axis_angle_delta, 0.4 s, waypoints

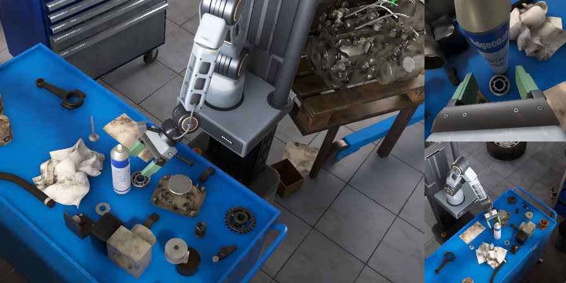R 495 25 98, 75 -24 -61, -31 -95 -1, 73. Camera 1146 648 1308, -55 -33 -77, -62 78 11

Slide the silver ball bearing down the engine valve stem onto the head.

position: 0.2 0.0 -7.2; rotation: -0.16 0.99 -0.02 1.1
